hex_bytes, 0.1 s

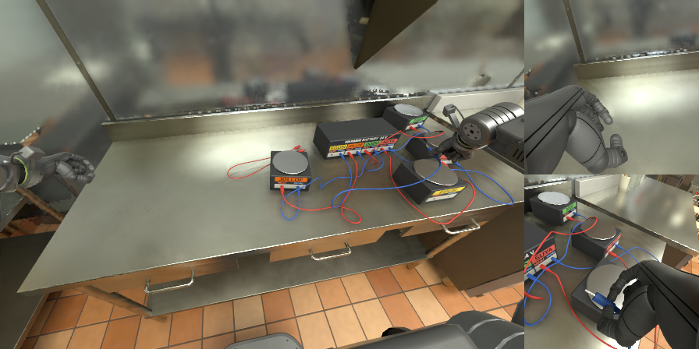R 532 374 458, -24 91 35, 95 14 28, 1, tips 16 29 90, 17 46 92, 6 38 53, -9 36 47, -18 35 42. L -444 354 356, 47 84 29, 50 2 -87, 8, tips 15 -25 90, 15 -54 91, 6 -36 62, -8 -34 55, -18 -33 50. Base. Head -10 45. Camera 563, 0 71 71, 100 0 0

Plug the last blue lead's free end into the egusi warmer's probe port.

70D90B7E67E681085DFFF800800800800800800800800800800800800800800800800800800800800800E60800800800800800800800800800800800800800800800800800800800800
